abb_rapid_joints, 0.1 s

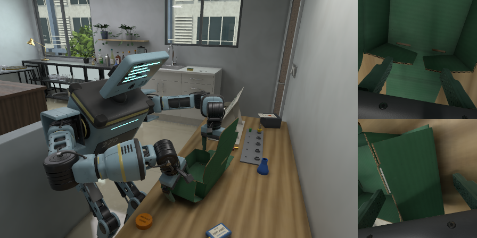R joints 126 33 -86 86 110 -75 46, 576 -86 68, -4 46 -89, 8 -88 -46, 110. L joints 132 39 -87 93 96 -97 -34, 561 203 90, 2 -1 -100, -100 -3 -2, 77. Torso joints 298. Base. Camera 992 -672 614, -55 76 -35, 80 59 2
T_ROB_R: MoveAbsJ [125.8,32.9,-86.1,85.8,109.8,-74.7,46.3], vmax, fine, tool0;
T_ROB_R: g_MoveTo 110.0;
T_ROB_L: MoveAbsJ [132.1,38.5,-87.2,92.6,95.9,-96.5,-33.5], vmax, fine, tool0;
T_ROB_L: g_MoveTo 77.0;
Set_torso [298.3];
Set_base [0.0,0.0,0.0];

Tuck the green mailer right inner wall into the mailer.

T_ROB_R: MoveAbsJ [124.9,32.8,-86.3,85.7,109.2,-74.2,46.1], vmax, fine, tool0;
T_ROB_L: MoveAbsJ [131.1,38.2,-87.8,91.9,95.8,-96.2,-34.0], vmax, fine, tool0;
T_ROB_L: g_MoveTo 77.4;
Set_torso [299.9];
Set_base [0.0,0.1,0.0];
